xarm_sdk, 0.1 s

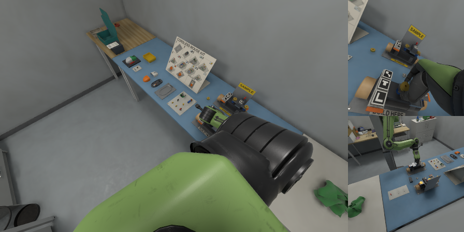R 250 -428 134, 0 -2 -100, -8 -100 2, 14, tips 13 27 124, 15 68 126, 7 45 70, -10 42 62. Base. Camera 104 -35 809, 40 -26 -88, -54 -84 0
arm.set_servo_cartesian([249.6, -428.0, 133.8, 178.6, 0.1, -4.4])
arm.set_gripper_position(126)
arm.move_thumb(13.4, 27.3, 124.0)
arm.move_index(15.1, 68.3, 125.8)
arm.move_middle(6.6, 44.7, 69.8)
arm.move_ring(-10.1, 42.2, 62.4)
base.move(0.0, 0.0, 0.0)

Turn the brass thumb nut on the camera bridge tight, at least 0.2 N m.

arm.set_servo_cartesian([249.7, -428.0, 133.8, 178.7, 0.1, -4.5])
arm.set_gripper_position(132)
arm.move_thumb(5.4, 27.3, 124.0)
arm.move_index(22.1, 68.3, 125.8)
arm.move_middle(6.6, 44.7, 69.1)
arm.move_ring(-10.1, 42.2, 62.5)
